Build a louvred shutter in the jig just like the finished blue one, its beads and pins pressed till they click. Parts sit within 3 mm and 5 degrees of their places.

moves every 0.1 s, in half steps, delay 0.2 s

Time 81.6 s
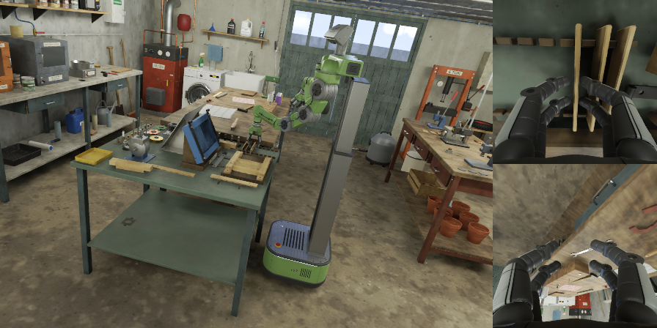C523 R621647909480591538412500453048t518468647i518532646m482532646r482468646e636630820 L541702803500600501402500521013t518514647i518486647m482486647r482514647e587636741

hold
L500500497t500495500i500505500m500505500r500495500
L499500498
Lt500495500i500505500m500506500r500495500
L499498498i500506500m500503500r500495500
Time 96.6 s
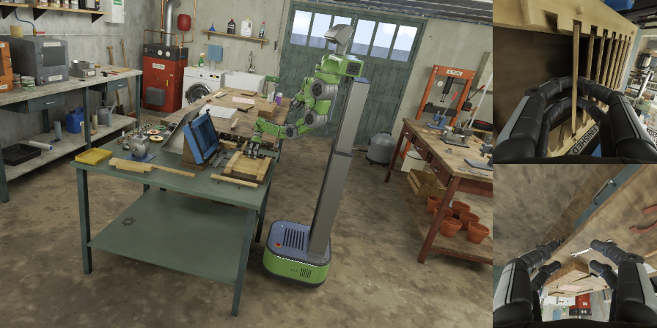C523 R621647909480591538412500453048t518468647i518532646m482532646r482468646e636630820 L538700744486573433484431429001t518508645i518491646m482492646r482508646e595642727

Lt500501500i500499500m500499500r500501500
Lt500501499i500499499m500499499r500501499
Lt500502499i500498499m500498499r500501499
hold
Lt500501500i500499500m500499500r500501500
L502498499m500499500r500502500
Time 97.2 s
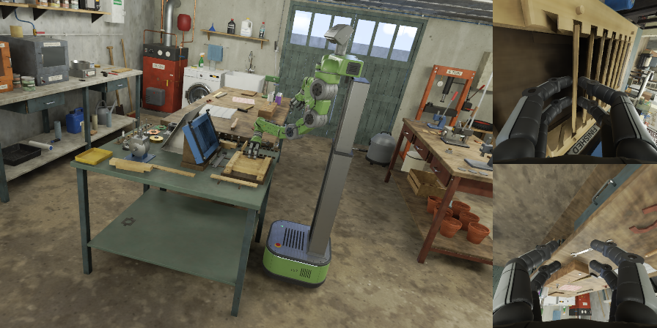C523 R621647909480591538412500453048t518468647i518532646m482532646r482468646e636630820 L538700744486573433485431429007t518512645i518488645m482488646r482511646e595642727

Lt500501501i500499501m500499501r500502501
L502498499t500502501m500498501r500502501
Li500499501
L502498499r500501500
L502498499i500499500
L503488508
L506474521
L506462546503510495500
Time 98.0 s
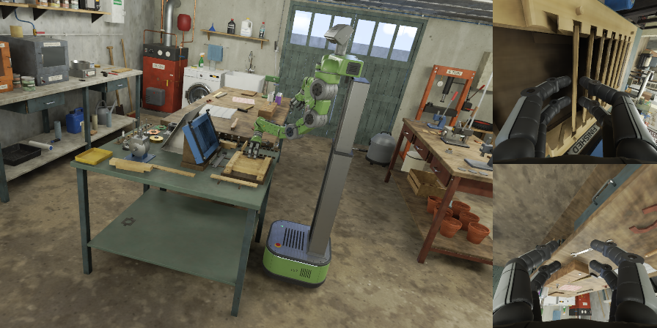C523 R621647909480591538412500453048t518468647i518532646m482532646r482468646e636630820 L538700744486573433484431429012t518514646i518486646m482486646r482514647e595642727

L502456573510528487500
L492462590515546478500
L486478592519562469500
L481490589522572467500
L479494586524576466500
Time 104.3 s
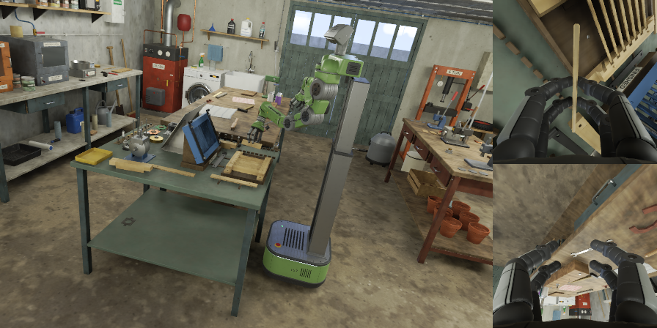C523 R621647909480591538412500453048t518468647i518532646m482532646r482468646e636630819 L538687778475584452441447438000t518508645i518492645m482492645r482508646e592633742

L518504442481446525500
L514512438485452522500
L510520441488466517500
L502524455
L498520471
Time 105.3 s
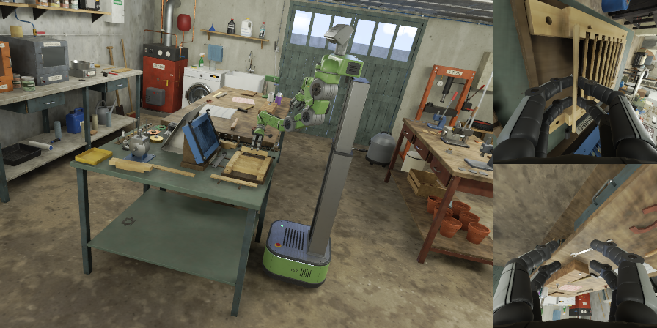C523 R621647909480591538412500453048t518468647i518532646m482532646r482468646e636630820 L542691760485571431485429431000t518508645i518492645m482492645r482508646e592634739

L501504492502504506500
L502510486505508509500
L502514483
L502512483e509510485
L501516482e501504492
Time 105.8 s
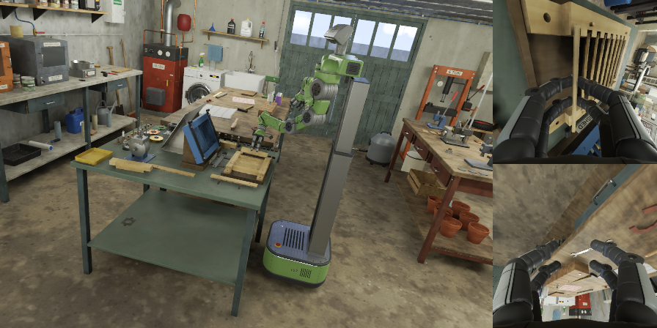C523 R621647909480591538412500453048t518468647i518532646m482532646r482468646e636630819 L541693758480571433485430430000t518508645i518492645m482492645r482508646e594637736

L495518481500498497500
L493520478501494494500
L493520478499494493500
L494518479499496496500
L496514482
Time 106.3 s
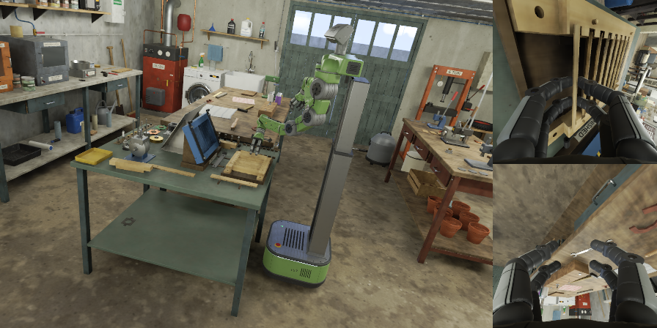C523 R621647909480591538412500453048t518468647i518532646m482532646r482468646e636630819 L540698754483572432485430430000t518508645i518492645m482492645r482508646e594639734

L500508490500498500500
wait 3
L502498499t500486493i500520489m500520490r500479489
Lt500499500i500501500m500501500r500499500
Lt500501500i500499500m500499500r500501500
L502498499t500501500i500499500m500499500r500501500
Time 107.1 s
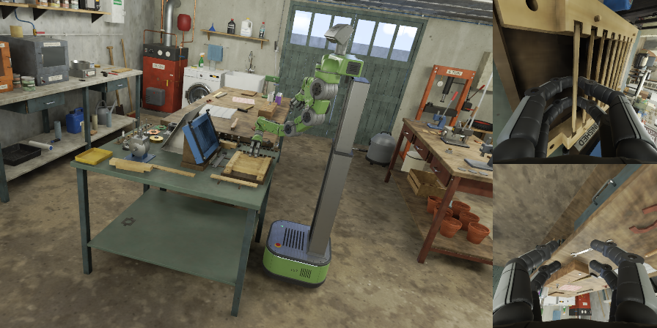C523 R621647909480591538412500453048t518468647i518532646m482532646r482468646e636630819 L540700751486571431485430430004t518510646i518490646m482490646r482510647e593640733

Lt500501499i500499499m500499499r500501499
Lt500502499i500498499m500498499r500502499
Lt500510500i500490500m500491500r500510500
Lt500515501i500485501m500485501r500515501
Lt500514501i500485501m500485501r500515501
hold
Li500494500m500494500
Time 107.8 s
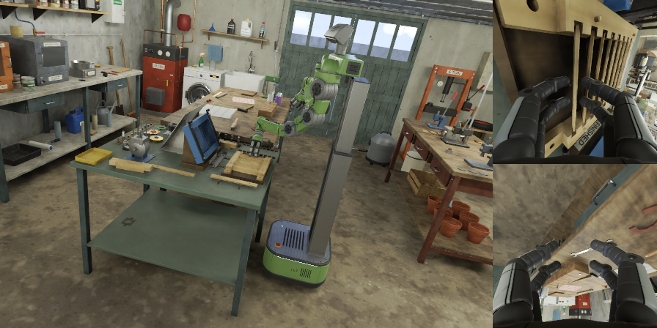C523 R621647909480591538412500453048t518468647i518532646m482532646r482468646e636630819 L540700751486571431485430430028t518523646i518479646m482479646r482522647e593640733

Li500495500m500495500
Li500495500m500495500
L502500499i500494501m500494501
Li500494501
Li500494501m500494501
L502500499i500494501
L503500500m500494501
L505492506i500494501
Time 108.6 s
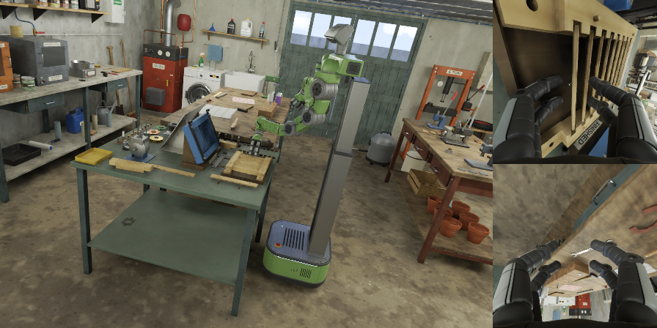C523 R621647909480591538412500453048t518468647i518532646m482532646r482468646e636630819 L539700751485571432485430430039t518528647i518473646m482473646r482528647e593640733

L506478518
L504460515504500499500i500498500m500498500
L498444497509500498500i500502500m500502500
L489452457515500496500i500504500m500503500
L475472417522500495500m500503500
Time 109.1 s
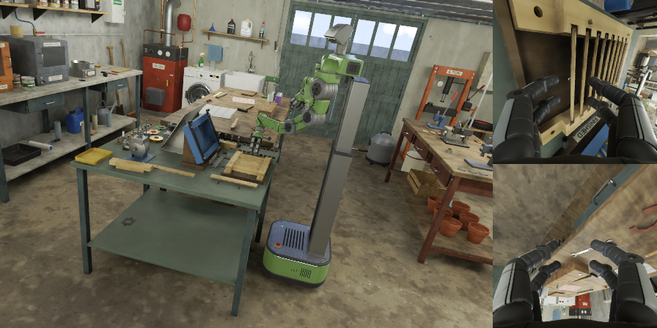C523 R621647909480591538412500453048t518468647i518532646m482532646r482468646e636630819 L540694754486573433485432429044t518528647i518468647m482468647r482528647e593637734

L467492388525500493500
L464498381525500493500
L465498382523500494500
L465498382525498496500
L465500382525498496500
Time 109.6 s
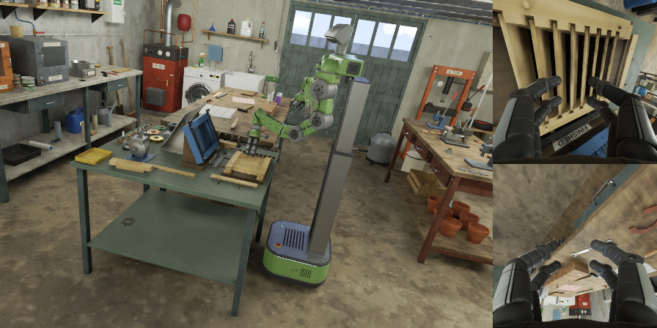C523 R621647909480591538412500453048t518468647i518532646m482532646r482468646e636630819 L532689729490587452481451415041t518528647i518471647m482471647r482528647e599642713

L465498382525500496500
L465498382525500496500
L465498382525500496500
L465498382525500496500
L465498382525500496500
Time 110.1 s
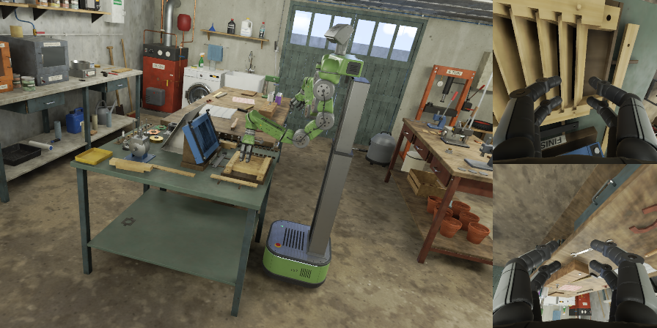C523 R621647909480591538412500453048t518468647i518532646m482532646r482468646e636630820 L524689702494596472481471406041t518528647i518471647m482471647r482528647e601645704

L466500384525500496500
L466500384523500494500
L472512400522500495500
L480536429516500498500
L490550459
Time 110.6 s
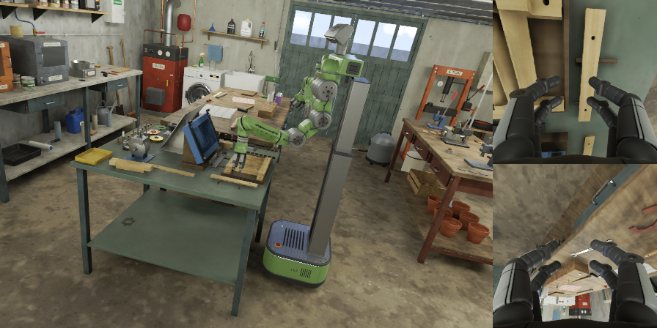C523 R621647909480591538412500453048t518468647i518532646m482532646r482468646e636630820 L515690671500600497480497402041t518528647i518471647m482471647r482528647e588641693

L499548486
L503534500498500501500
hold
L501502502
hold
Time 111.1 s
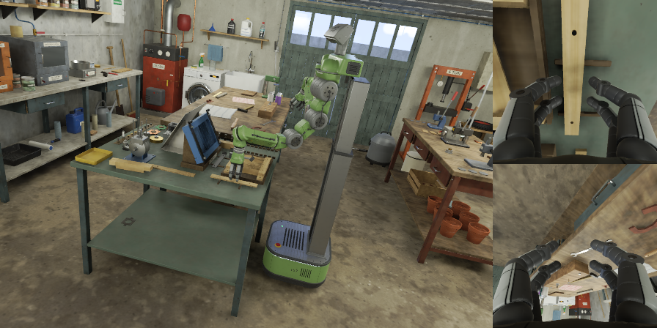C523 R621647909480591538412500453048t518468647i518532646m482532646r482468646e636630819 L513700666500600500480500402041t518528647i518471647m482471647r482528647e586642690

hold
hold
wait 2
L501500502
hold
hold
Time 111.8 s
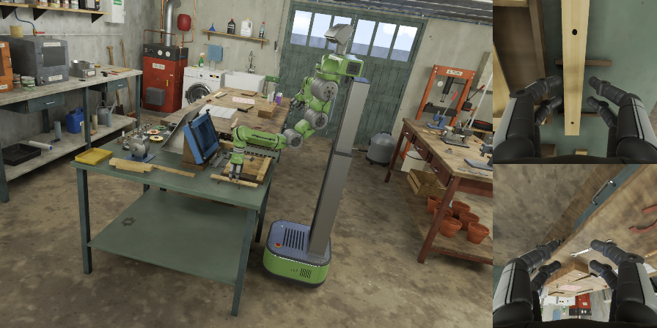C523 R621647909480591538412500453048t518468647i518532646m482532646r482468646e636630819 L513700666500600500480500402041t518528647i518471647m482471647r482528647e586643690

hold
L501510502
L501522502
L501526502
L500522500
hold
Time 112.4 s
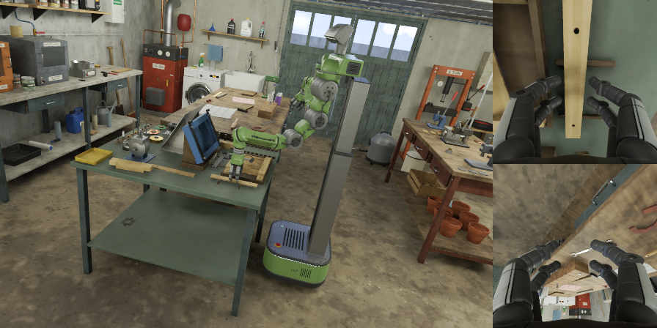C523 R621647909480591538412500453048t518468647i518532646m482532646r482468646e636630819 L513703666500600500480500402041t518528647i518471647m482471647r482528647e586643690

L502504499
L503500500
hold
L503500500t500497500i500504500m500504500r500496500
L503502500t500495500i500506500m500506500r500494500
Lt500495500
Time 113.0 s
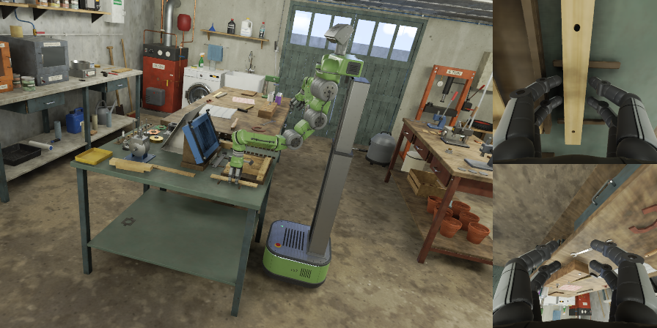C523 R621647909480591538412500453048t518468647i518532646m482532646r482468646e636630819 L513706667500600500480500402039t518527647i518472647m482472647r482528647e586644690

L502502499t500495500i500506500m500506500r500494500
Lt500493498i500511497m500511497r500489497
Lt500478491i500532485m500532485r500468485
Lt500466482i500548470m500548470r500453470
Lt500462478i500552464m500551464r500449464
L502494499t500463479i500551465m500551465r500450465
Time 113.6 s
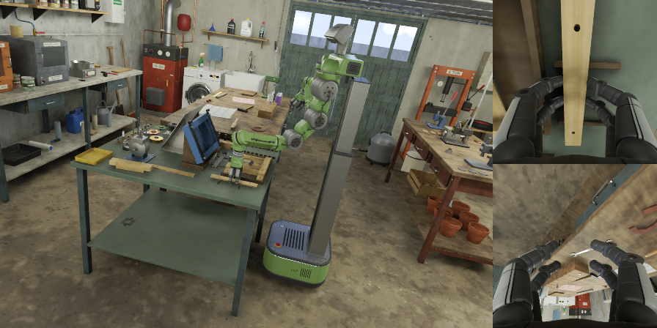C523 R621647909480591538412500453048t518468647i518532646m482532646r482468646e636630819 L513706667500600500479500402028t518522646i518478646m482478646r482522646e586644691

L502476499t500464479r500450466
L504454505500504500500
L516438526500516500500
L529436553500530500500
L545456582500546500500
